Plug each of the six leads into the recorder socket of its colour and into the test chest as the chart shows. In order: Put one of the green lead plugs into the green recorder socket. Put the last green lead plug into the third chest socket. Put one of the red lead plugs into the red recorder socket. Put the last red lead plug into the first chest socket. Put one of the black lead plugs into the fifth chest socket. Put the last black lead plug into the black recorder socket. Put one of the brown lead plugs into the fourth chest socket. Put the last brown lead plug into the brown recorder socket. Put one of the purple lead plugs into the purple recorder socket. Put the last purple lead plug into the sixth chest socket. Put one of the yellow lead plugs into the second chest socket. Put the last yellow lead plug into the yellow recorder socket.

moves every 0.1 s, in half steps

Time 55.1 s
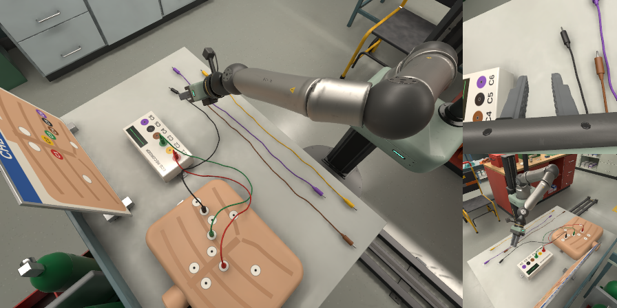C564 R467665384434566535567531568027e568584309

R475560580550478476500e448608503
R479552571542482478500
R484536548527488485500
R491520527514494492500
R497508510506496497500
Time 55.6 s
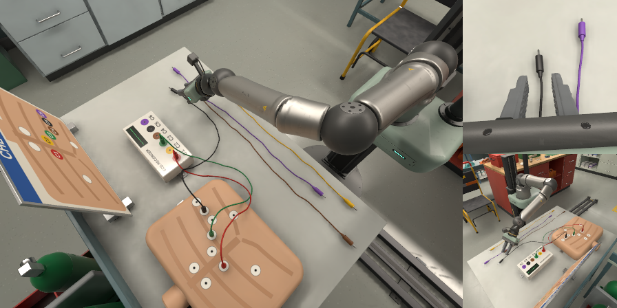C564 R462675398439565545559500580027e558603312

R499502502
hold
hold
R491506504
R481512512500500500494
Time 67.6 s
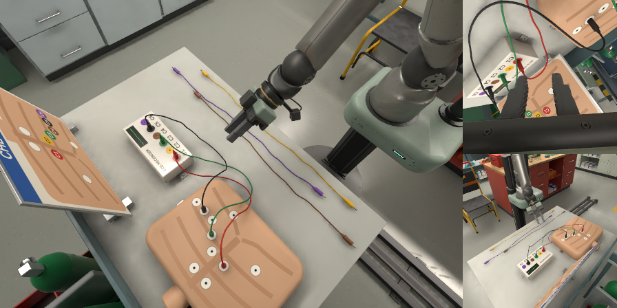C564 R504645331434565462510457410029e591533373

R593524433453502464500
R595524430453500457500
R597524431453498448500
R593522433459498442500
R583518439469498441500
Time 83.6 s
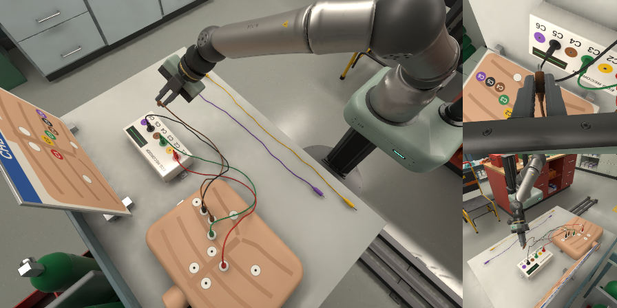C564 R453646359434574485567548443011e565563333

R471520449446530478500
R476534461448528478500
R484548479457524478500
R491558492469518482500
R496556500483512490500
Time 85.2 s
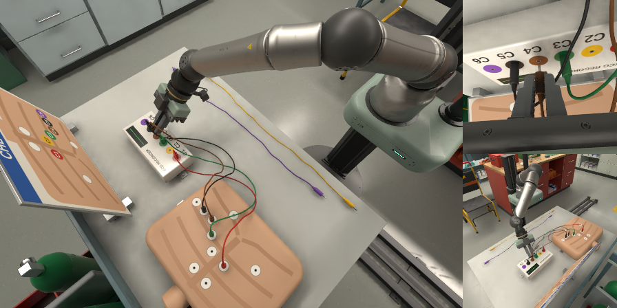C564 R448666351444576466552500415011e552576339

R500512500
R500516500
R500520500501500498500
R500524500
R502524501
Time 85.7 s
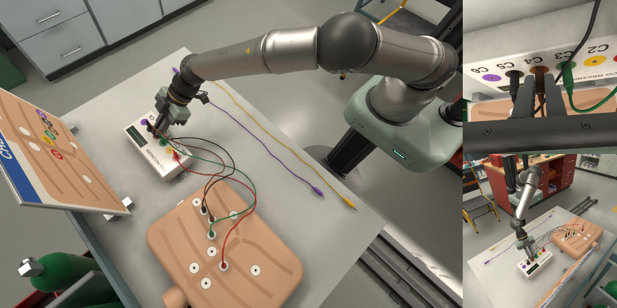C564 R448670351444576466552500415011e551578340

R503528499
R501528498502500497500e492520493
Re493520492
R501524498
R501510498502500497500
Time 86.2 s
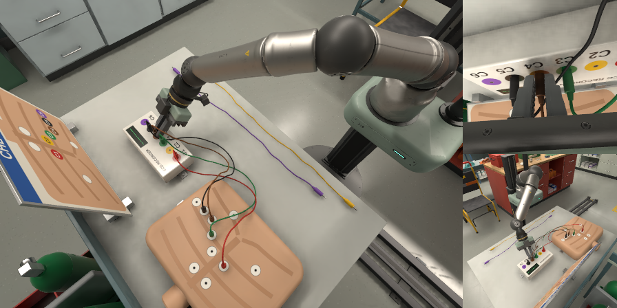C564 R448671351444575466552500415011e551579339

R501498498
R500496500
hold
hold
R500496500499500502500
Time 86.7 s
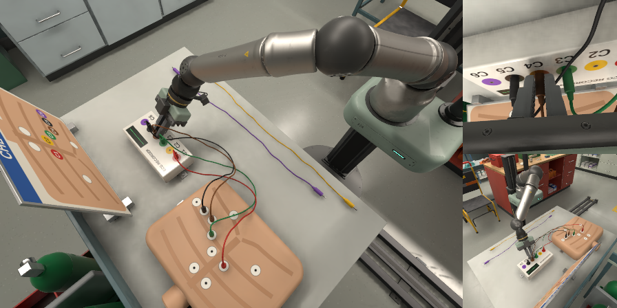C564 R448671351445577467552500415011e551579339

hold
hold
hold
R501496498499500502510
R501496498499500502507
R502500501
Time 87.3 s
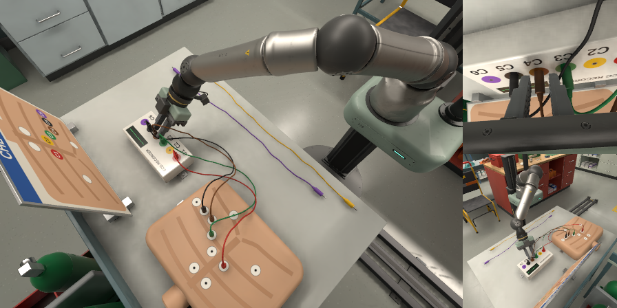C564 R448670351444576466552500415018e551579339

hold
hold
hold
R503492502
R510480506502498501500
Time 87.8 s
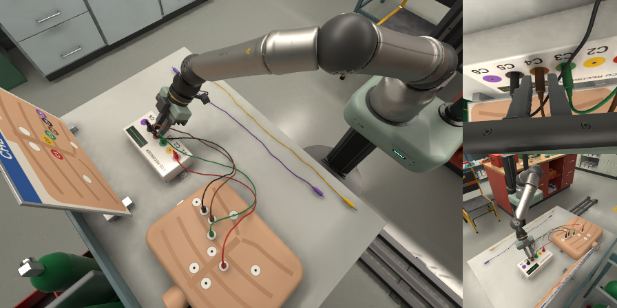C564 R448669351444576466552500415018e551578339

R516462512509494505500
R522452517517490510503
R522450531530484517500
R518454545543478522508
R515464559552474522500e525478480
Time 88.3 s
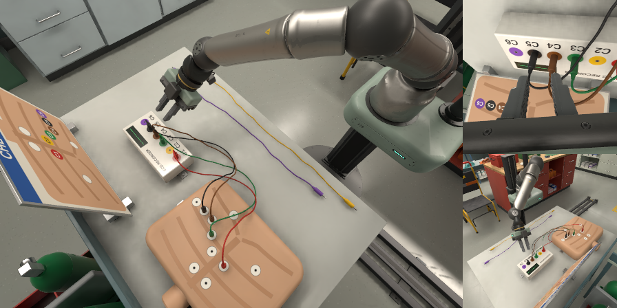C564 R454656360437575478562531428026e559568336

R510476568554472522500e518492480
R508490571557474516500e508504482
R509502574559474513500e501514478
R508514571561474509500
R507522573563476503503
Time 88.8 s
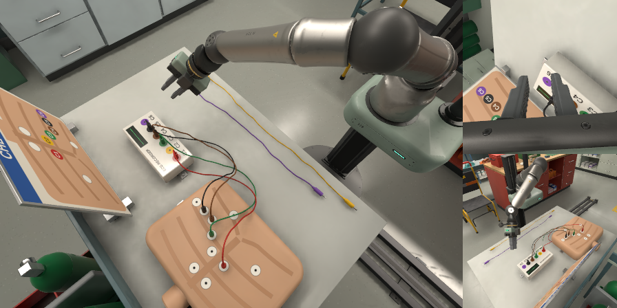C564 R456656380430572503569568475026e561570330

R508524571563476499500
R508524571563478494500
R506524570561478489500e482570467
R507524568559478485500
R507530568559480481500
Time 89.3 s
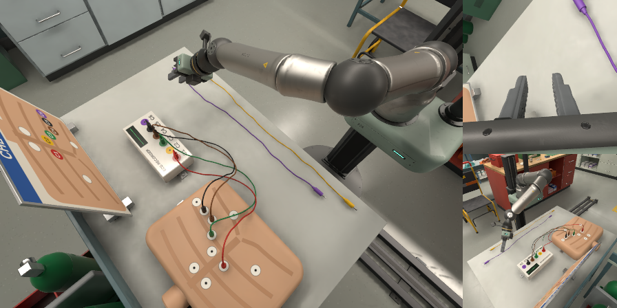C564 R458663400434569530575559531029e556587322

R508534567559480476500
R506536563555480471500
R507536561553482468500e479576500
R507536557547484469500
R505532549539486472500
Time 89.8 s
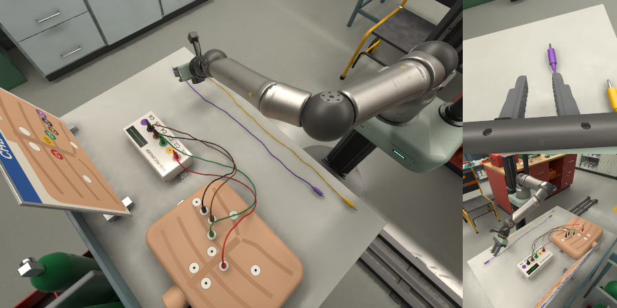C564 R460673416445565553576512564029e551607321

R504522537525490480500
R503514523513496489500
hold
R502502501501500498500
R500500500
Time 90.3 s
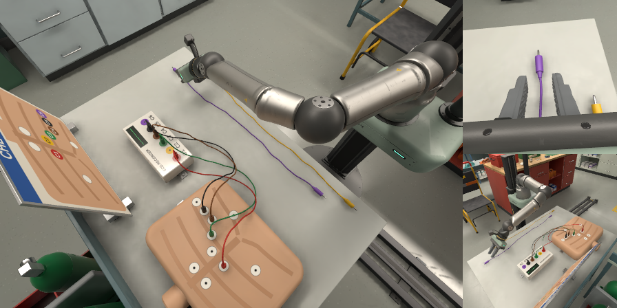C564 R461675421449564557575500567029e549612323

hold
R499502502500500500497
R494506506
R485512514500500500495
R475520527
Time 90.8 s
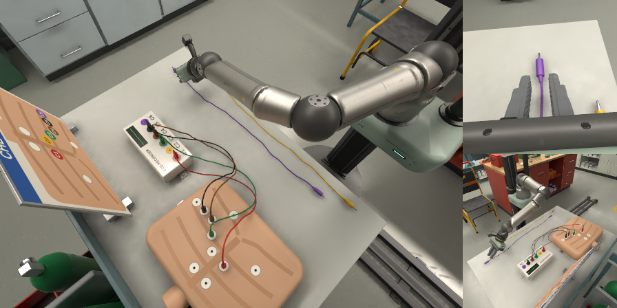C564 R458677423449564557575500567021e548614325

R470526533
R475526527
R483524518
R491516508
R495512504
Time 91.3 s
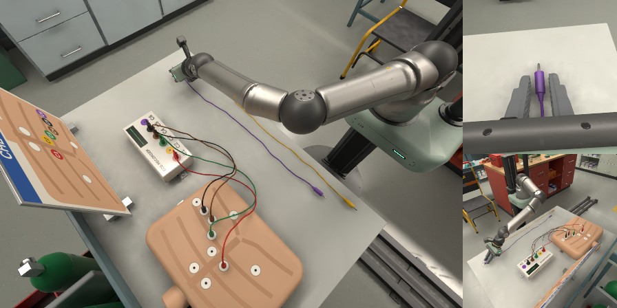C564 R453683429449565557575500567021e543619333

hold
hold
R500500500500500500479
hold
hold
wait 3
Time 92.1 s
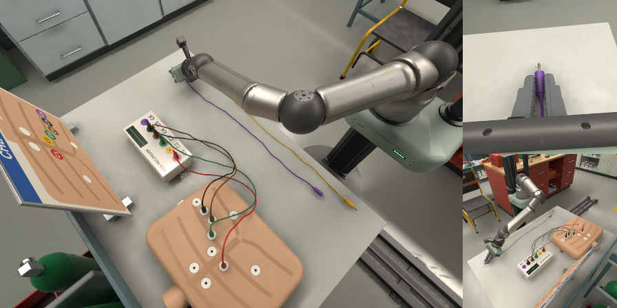C564 R453684429449564557575500567011e543620333

R500490500498500503500
R499480497491502508500e500482500
R498466487482506515500e505462496
R494456474472510521500e504446498
R491450456461514528500
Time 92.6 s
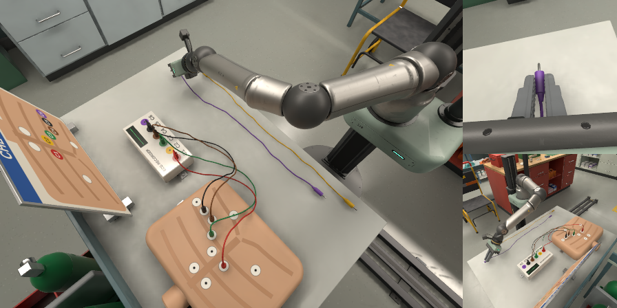C564 R452677426444566551576517562011e544612333

R487450442453518531500
R487450433448520531500
R485448429446520527500
R485450429442520522500e520426509
R483452428441520519500
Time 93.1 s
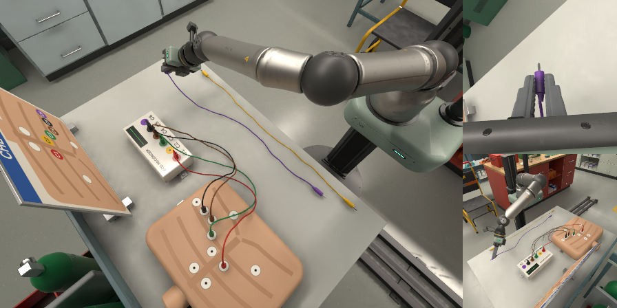C564 R448663407433569528574561526011e549590333

R483456428441522515500
R482458426440522509500
R482460426440522505500
R482462426440522501500e512468516
R481466427440524496500
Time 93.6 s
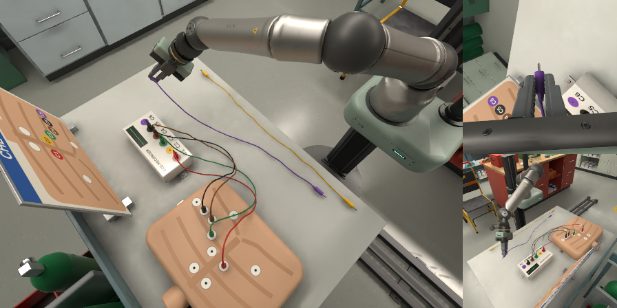C564 R444651387431572502569567471011e553576337

R481468427440526492500
R480478426441526487500
R479494428443526484500
R480516438445528480500
R483534449448526478500
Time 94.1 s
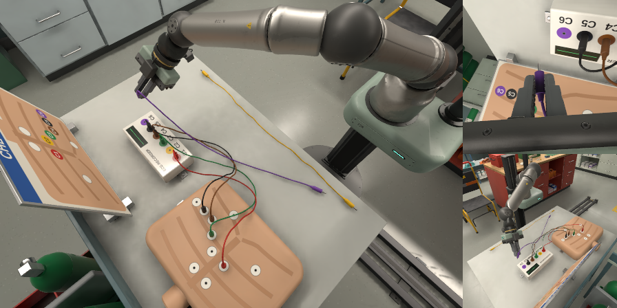C564 R438648367438575478561529426011e552576342

R487552470457522478500
R493560489469518482500
R497558498483510490500
R499548502493504496500
R499532502
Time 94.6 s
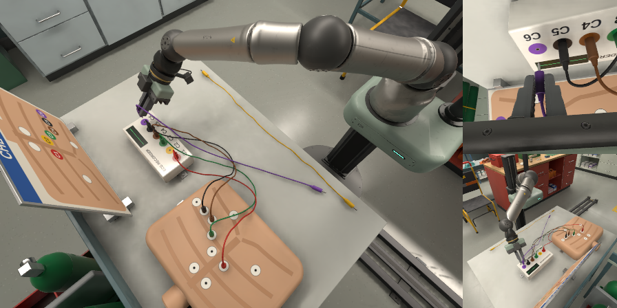C564 R436662363445576467552501415011e545585347

R500516500
R500504500
hold
R500500500
hold
R500502500
R500506500498500499500
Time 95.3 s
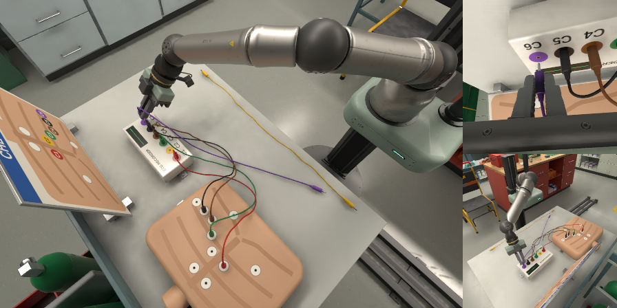C564 R436665363445576467552501415011e545586347

R500510500
R500512500
R500512500
R500516500501500498500
R500518500
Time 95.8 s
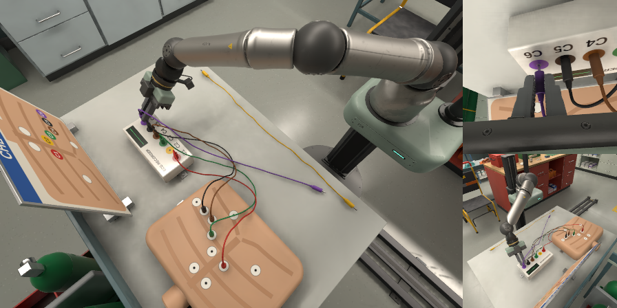C564 R436668363445577466552500415011e544588348

R501522498
R501526498499500497500
R500530500
R500530500502500497500
R503528499
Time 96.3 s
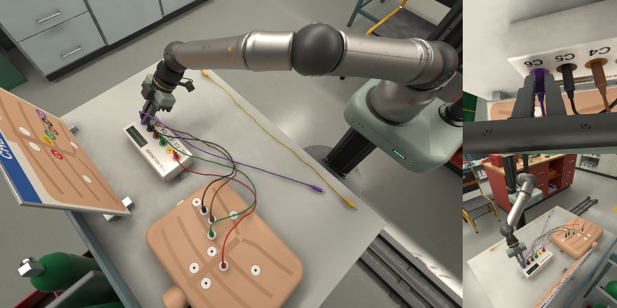C564 R436670363445576466552500415011e543590348

R503526499
R501514498
R500502500500500496500
R500500500
hold
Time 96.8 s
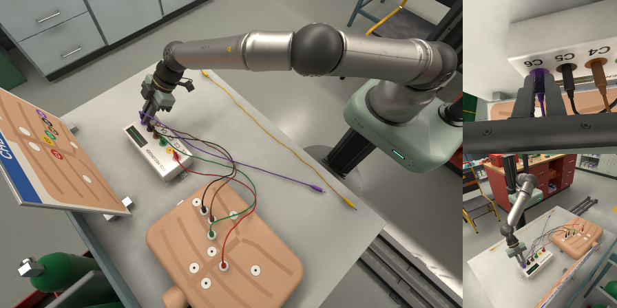C564 R436670363446577466552499415011e543590348

R501498498500500500500
hold
R501498498500500500510
R500498500500500500507
hold
hold
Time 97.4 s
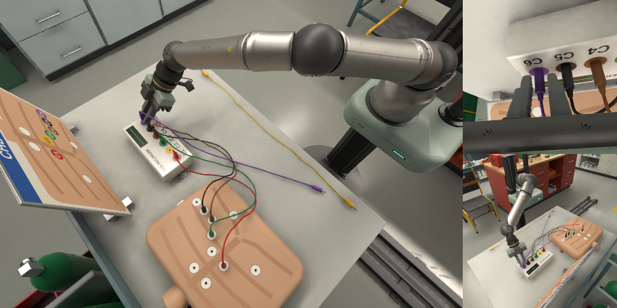C564 R436670363445577467552500415018e543589348

hold
hold
R505492503
R510480506
R517458510
R529442514497502501500e520456488
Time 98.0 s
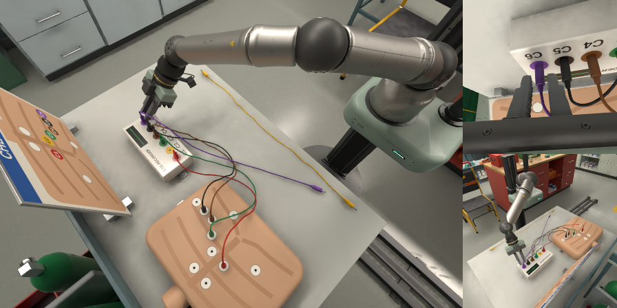C564 R438665365445577466552500414018e545585348

R542430515495508504500e535436483
R555426508492512509505e550416480
R575434494489516515500
R591446480487520518507
R601456468485520514500
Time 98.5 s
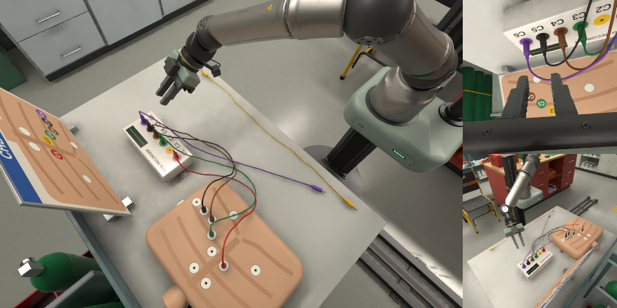C564 R456647364433567468540497409026e561562341

R604464462482518508500e589422481
R607482457473512491500e573436500
R605498452464504475500e554448522
R602512450458498460500e536462530
R603522443459496451503e519476527
